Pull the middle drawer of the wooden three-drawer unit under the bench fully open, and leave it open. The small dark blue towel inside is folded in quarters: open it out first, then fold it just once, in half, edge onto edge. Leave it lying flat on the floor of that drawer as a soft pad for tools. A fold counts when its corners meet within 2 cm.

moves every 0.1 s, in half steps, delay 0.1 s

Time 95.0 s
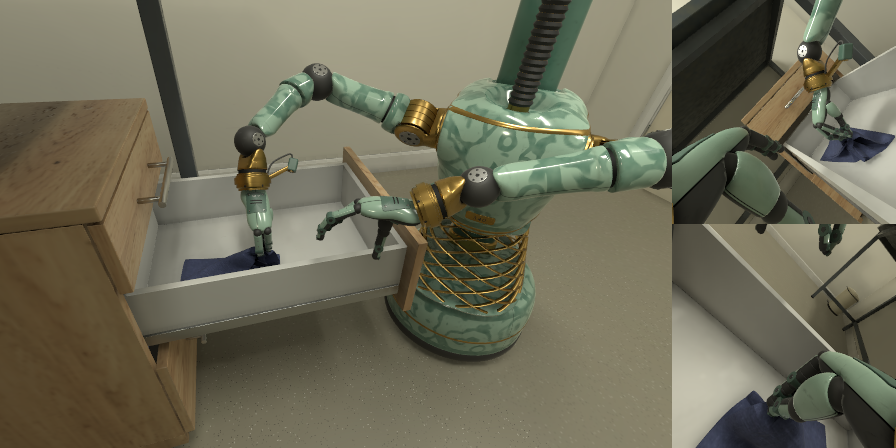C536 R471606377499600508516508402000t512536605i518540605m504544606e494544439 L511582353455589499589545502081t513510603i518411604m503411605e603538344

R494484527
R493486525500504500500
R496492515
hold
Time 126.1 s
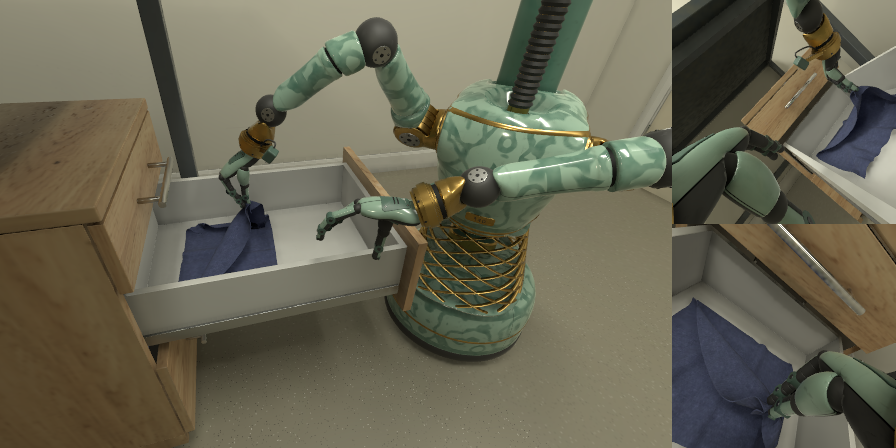C536 R458596402516599500401516497000t510535606i519542605m502543607e519519409 L511582353455589499589545502081t513510603i518411604m503411605e603538345

R531490522499466492500
R531492522499466492500
R529492522499466490500
R530492524499466490500
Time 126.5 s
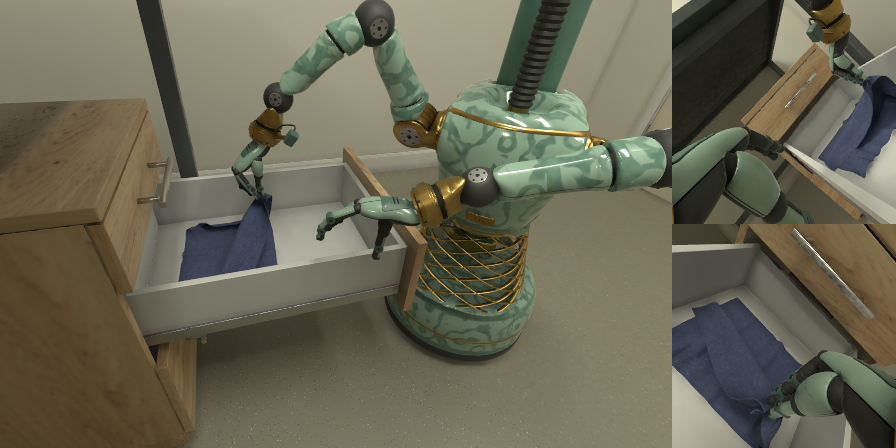C536 R465594407522597504407522471000t510535605i519542605m502543608e519514422 L511582353455589499589545502081t513510603i518411604m503411605e603538345

R532496526501466490500
R534502525501466490500e496500531
R534508525503466490500e495502521
R534510525505466489500e494504515
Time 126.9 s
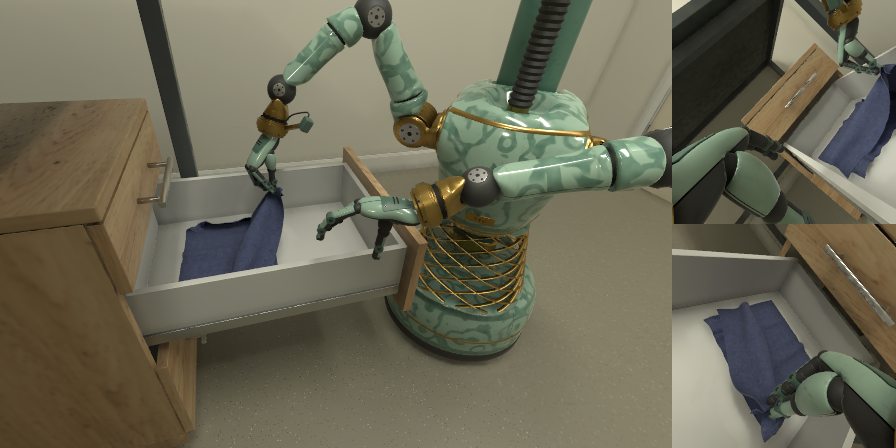C536 R472594413528596510420529447000t510535605i519542605m502543608e519512432 L511582353455589499589545502081t513510603i518411604m503411605e603538345

R536512527505468489500e495504509
R538514527505468489500e494504503
R536514527507466489500e492504499
R536514527507466489500e492504499
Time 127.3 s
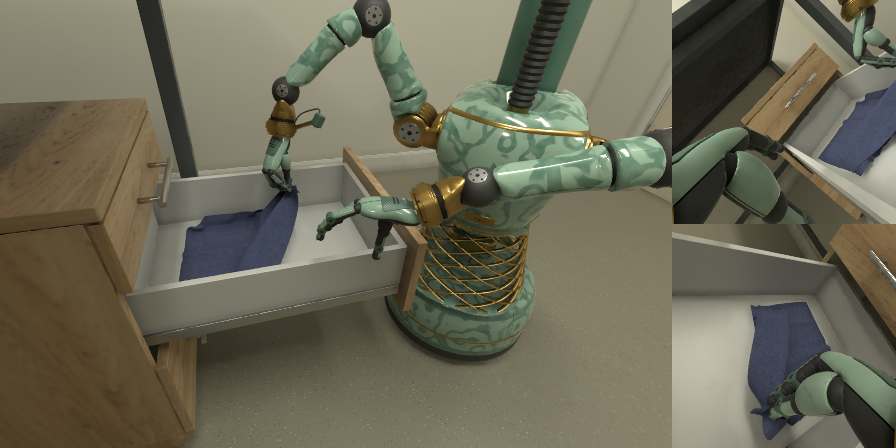C536 R479596419531593521439536430000t510535605i519542605m502543608e519513435 L511582353455589499589545502081t513510603i518411604m503411605e603538345

R536516527505466489500e492506499
R538518527504466487500e490506499
R540522527507468489500e489506492
R540530529507468491500e486508484
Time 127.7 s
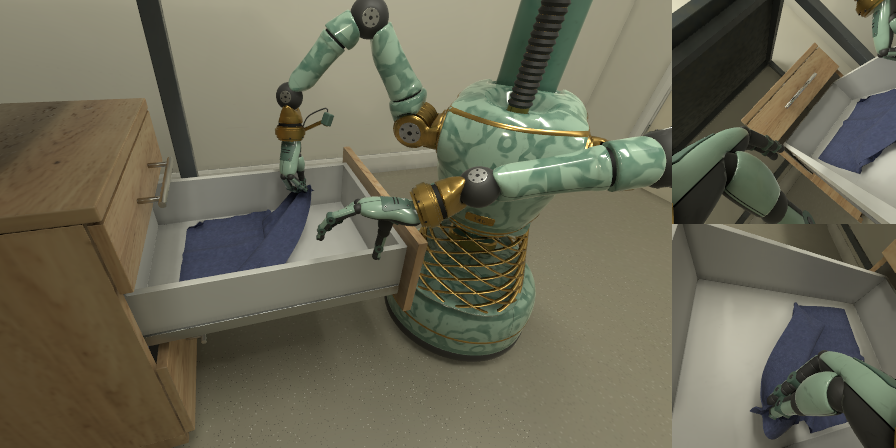C536 R488600426532589533463544418000t510536605i519541605m502544608e518513436 L511582353455589499589545502081t513510603i518411604m503411605e603538345

R542540528507470491500e479514481
R542546528505472493500e475516479
R540546527505476495500e475518481
R536542523505480495500e476520489
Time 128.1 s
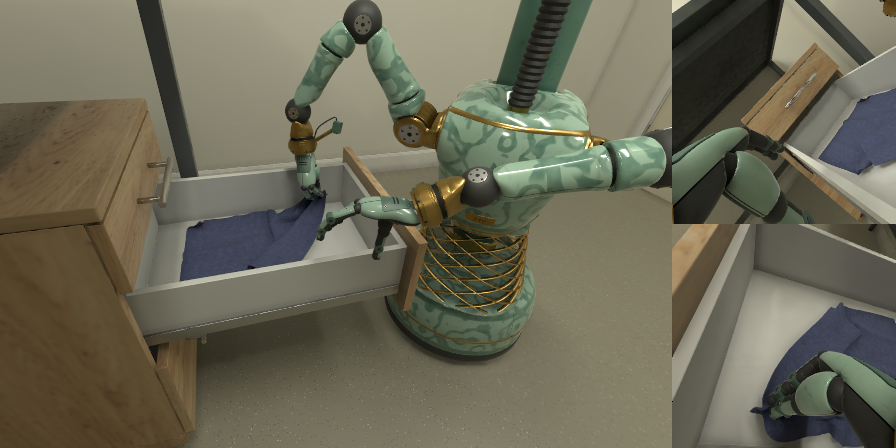C536 R495607432530585543483549415000t510536605i519541605m502544608e515515432 L511582353455589499589545502081t513510603i518411604m503411605e603538344

R527534516504484497500
R520524511504488497500
R513512506
R505502503500498500500
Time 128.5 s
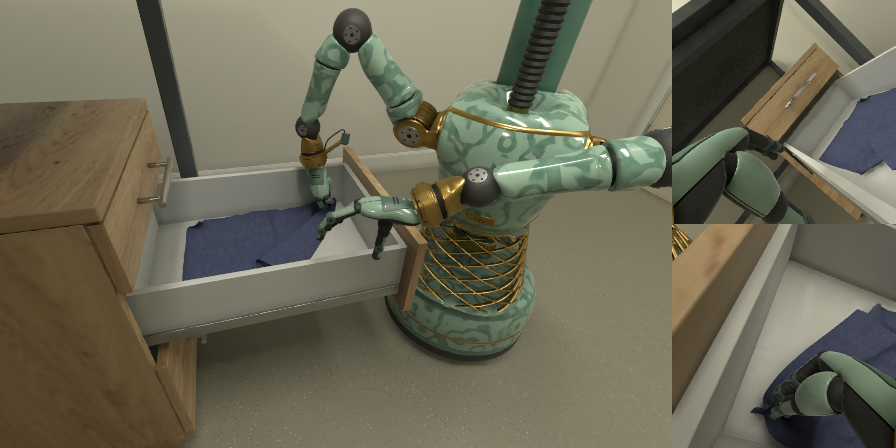C536 R503616437525583551498553415000t510536605i519541605m502544608e510519432 L511582353455589499589545502081t513510603i518411604m503411605e603538345

hold
hold
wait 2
R500500498
R498500498
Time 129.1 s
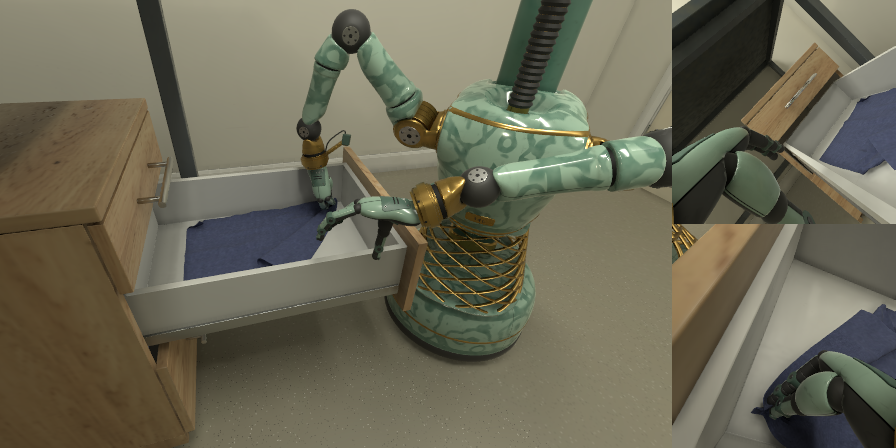C536 R503617437525582551498553415000t510536605i519541605m502544608e510519432 L511582353455589499589545502081t513510603i518411604m503411605e603538345

hold
hold
R502502502
R508508501496500501500
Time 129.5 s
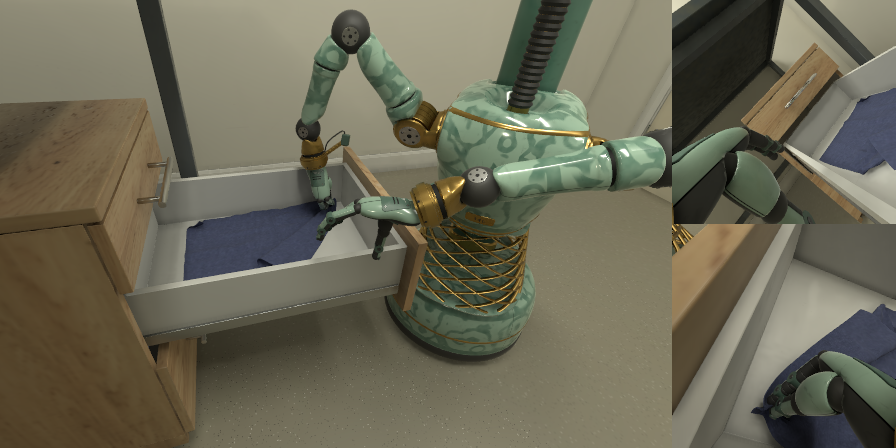C536 R503617437525582551498553415000t510536605i519541605m502544608e510519432 L511582353455589499589545502081t513510603i518411604m503411605e603538345

R512514500494500501500
R510510501496500501500
R504502499498500500500
hold
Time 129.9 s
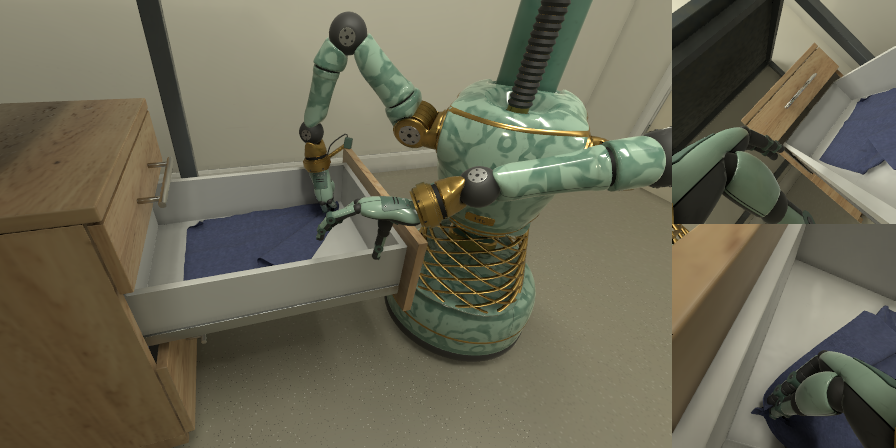C536 R504619437525584548498550414000t510536605i519541605m502544608e509520435 L511582353455589499589545502081t513510603i518411604m503411605e603538345

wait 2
Rt504511496i499494497m501494496
Rt503499499i499504500m501503497
Rt503491499i500511500m501508497
Rt503489499i499511500m501508498
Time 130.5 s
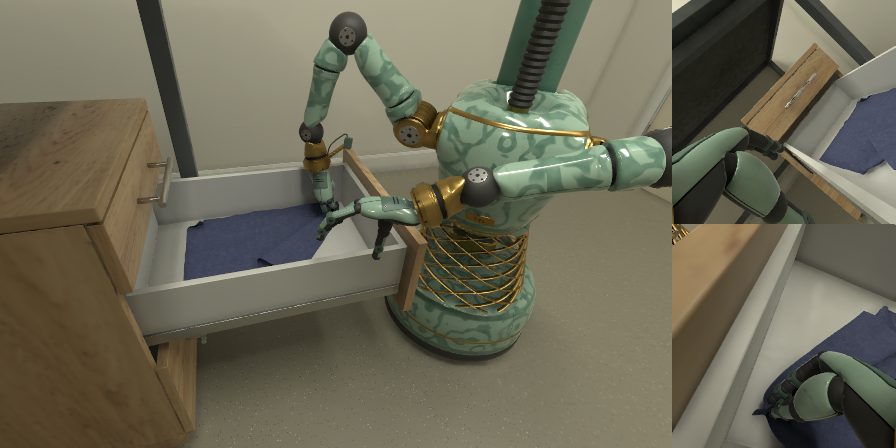C536 R504619437525584548498550413000t510536605i519542605m502545607e509520435 L511582353455589499589545502081t513510603i518411604m503411605e603538345

Rt503490499i499509499m501507499
Rt501495500i499504500m500503500
Rt500499500i500501500
Ri500499501m500499501
hold
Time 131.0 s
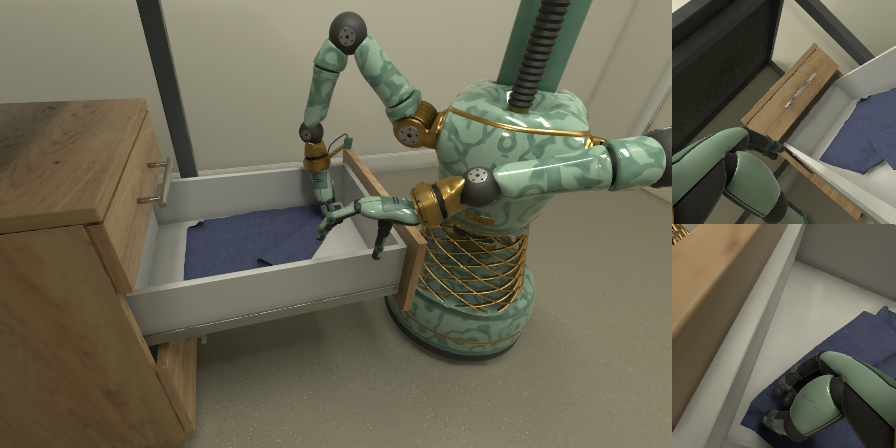C536 R504619437525584548498550413015t513526604i518553605m503553605e509520435 L511582353455589499589545502081t513510603i518411604m503411605e603538345

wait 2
R502496500
R498480498
R493466491498500500500e519482479
R487468465489496506500e519484477
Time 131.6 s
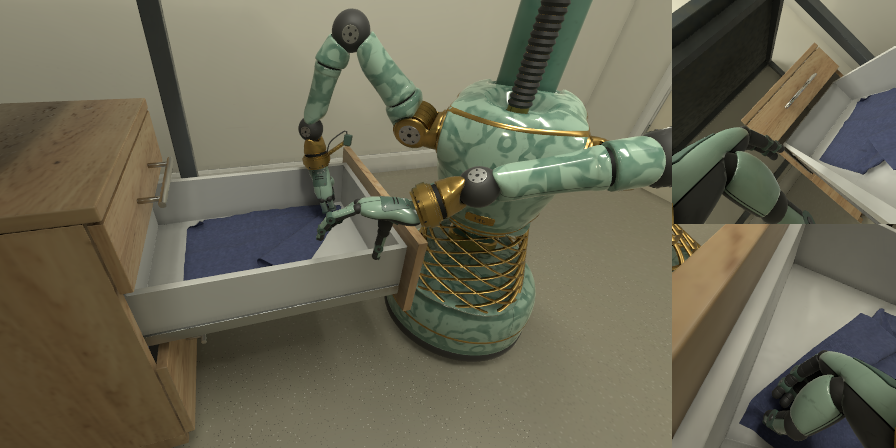C536 R504616436525584548498550413014t513526604i518552606m504552606e510519434 L511582353455589499589545502081t513510603i518411604m503411605e603538345

R481478440479494509500e514490482
R479484424475492512500e508494483
R476486419473492512500e503498481
R476490417471492512500e498504484
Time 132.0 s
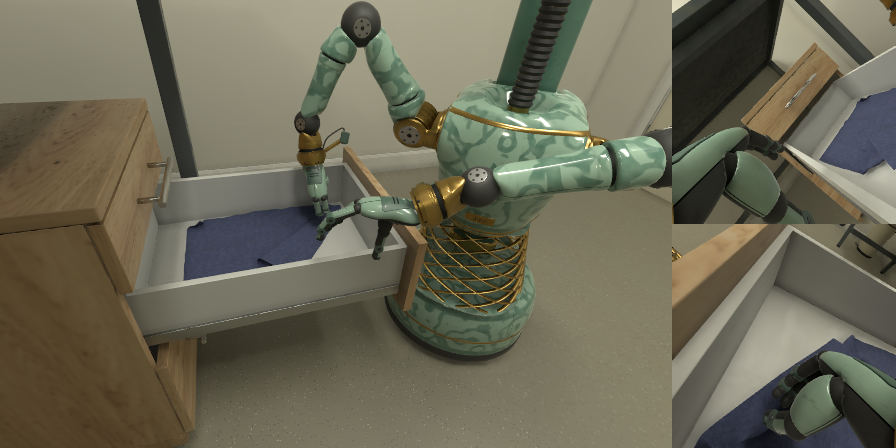C536 R499611422517592536500536407014t513526604i518552606m504552606e514516429 L511582353455589499589545502081t513510603i518411604m503411605e603538345

R476496415469492512500e488510500
R476504417471494512500e474518516
R477512421471498512500e463528525
R479514426473498510500e461534526
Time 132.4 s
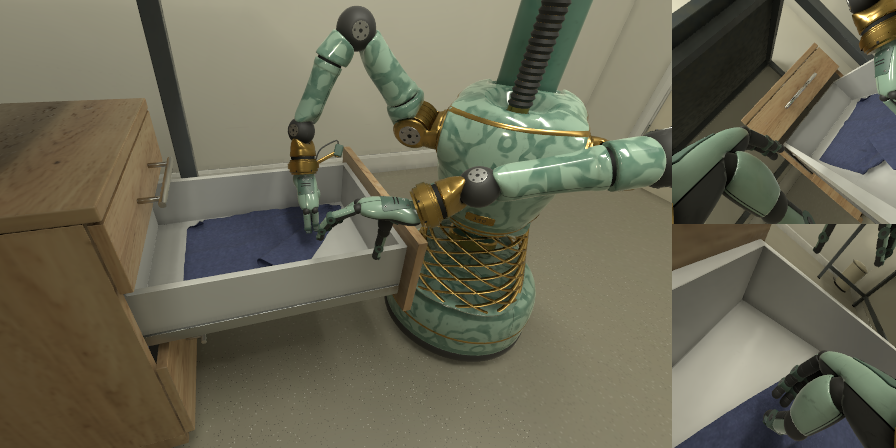C536 R493612402507598517503516401014t513526604i518552606m504552606e512517428 L511582353455589499589545502081t513510603i518411604m503411605e603538345

R483512436477498507500
R484510446481500507500
R488508457485500506500
R495504477491500505500
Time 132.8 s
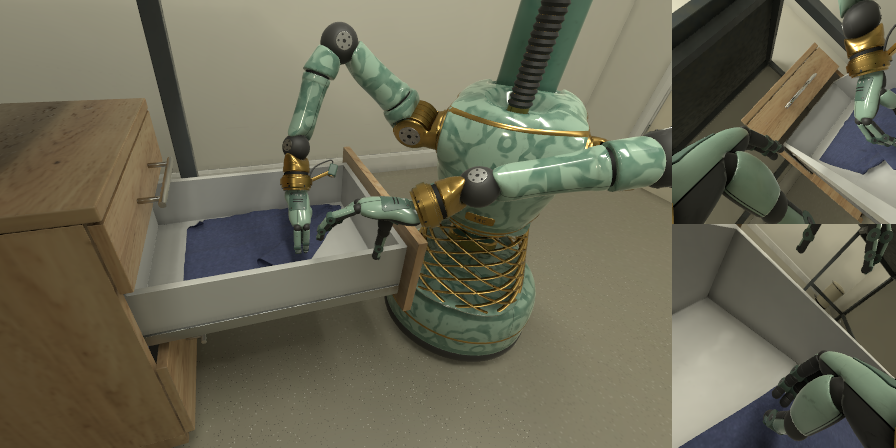C536 R489614388502600501503501400014t513526604i518552606m504552606e505524433 L511582353455589499589545502081t513510603i518411604m503411605e603538345

R499502494496500503500
hold
hold
R504512499
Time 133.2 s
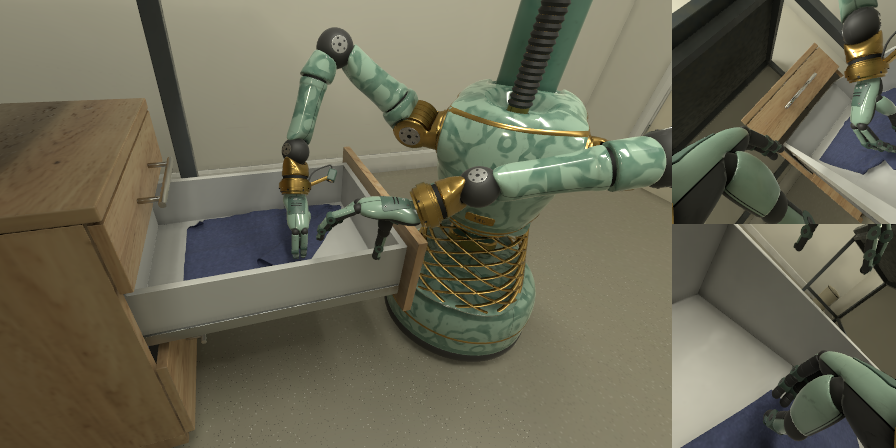C536 R488615386500600498503498400014t513526604i518552606m504552606e503527435 L511582353455589499589545502081t513510603i518411604m503411605e603538345

R508524497
R506526497
R502522498
R502518500
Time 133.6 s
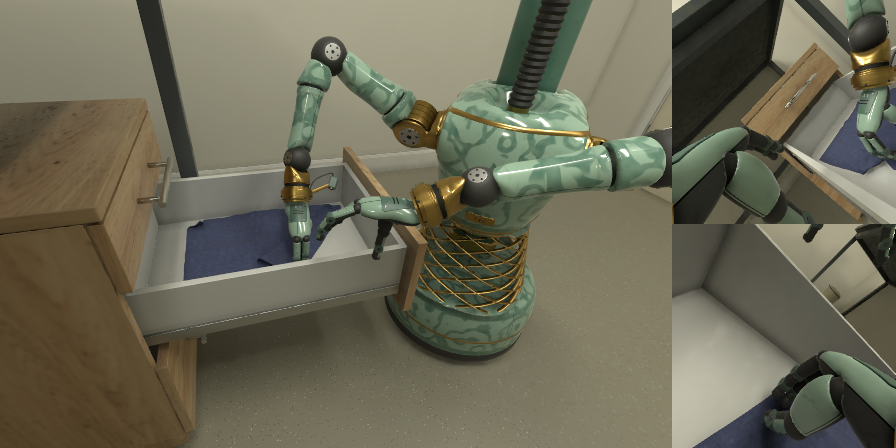C536 R489620386500600498503498400014t513526604i518552606m504552606e500531436 L511582353455589499589545502081t513510603i518411604m503411605e603538345

R502512502
R502506502
hold
hold
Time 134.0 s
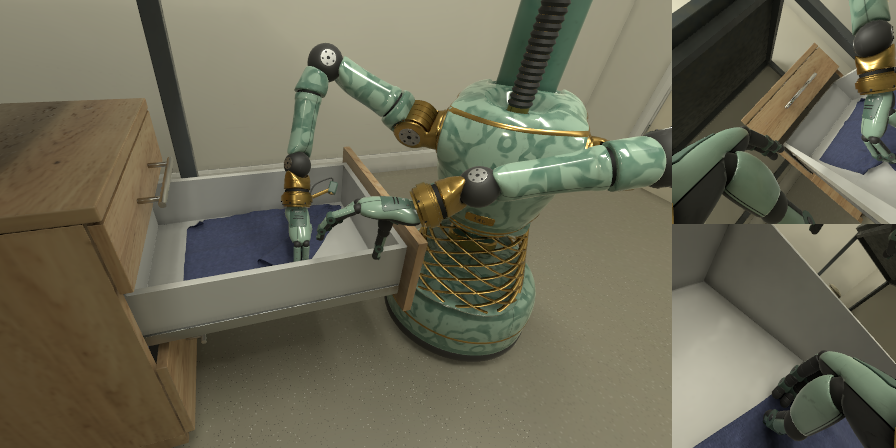C536 R489622386500600498503498400014t513526604i518552606m504552606e499534438 L511582353455589499589545502081t513510603i518411604m503411605e603538345

R510500499500494500500
R524502497500486498500t500500501
R533502493499480496500
R539502492499478496500m500501500
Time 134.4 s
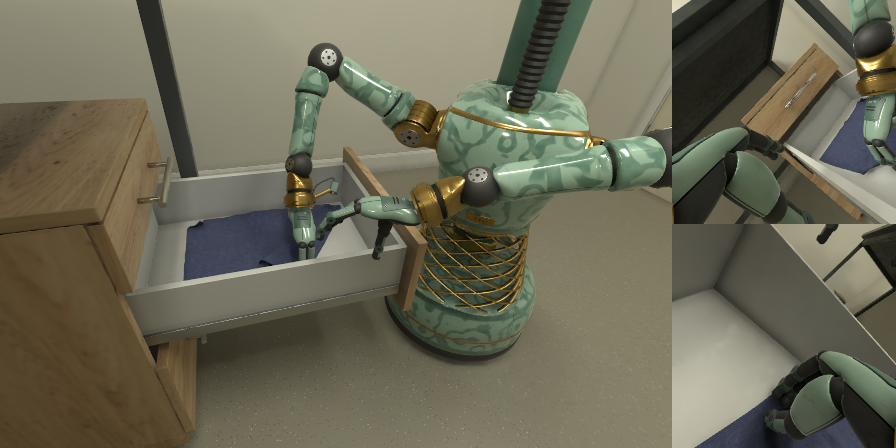C536 R492622385501600498510498401014t512526604i518552606m504552606e499534436 L511582353455589499589545502081t513510603i518411604m503411605e603538345

R543502492499476496500
R546502494499474494500
R546502494501474494500t502500500
R546500494501474494500
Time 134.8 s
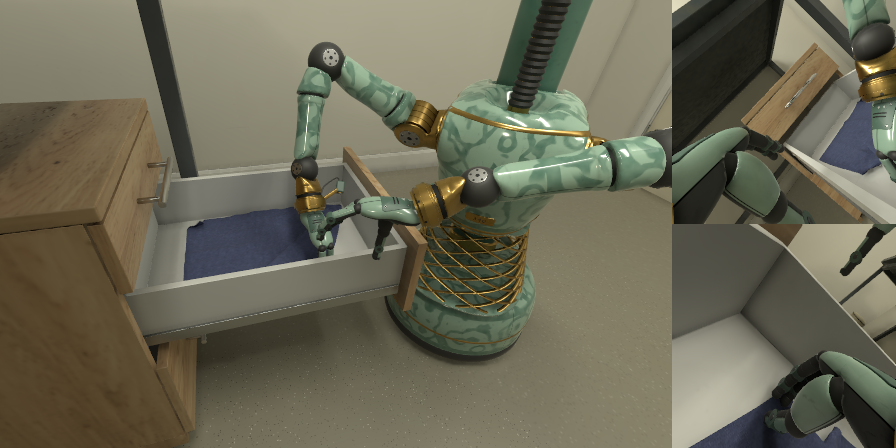C536 R501622383505600499529497404014t511526605i518552606m504553605e499533432 L511582353455589499589545502081t513510603i518411604m503411605e603538345

R546500494499476494500
R544498494501476490500t502499500
R544498496502476486500
R544498498502478486500t500499500
